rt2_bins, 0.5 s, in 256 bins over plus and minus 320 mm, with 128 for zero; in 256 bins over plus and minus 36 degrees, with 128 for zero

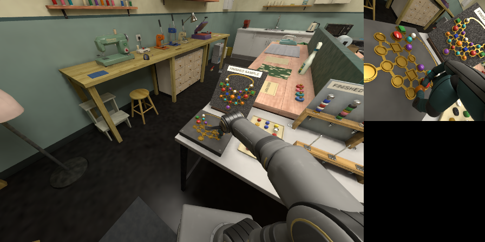R 470 38 60, 0 0 -100, 99 -15 0, 5, tips 15 26 91, 16 49 92, 6 38 53. Base. Head 8 42. Camera 39 171 528, 73 10 -68, 14 -99 0

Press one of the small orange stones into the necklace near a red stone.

0 128 128 127 129 129 129 255 128 128 128 128 128 128 128 128 128 128 128 128 128 128
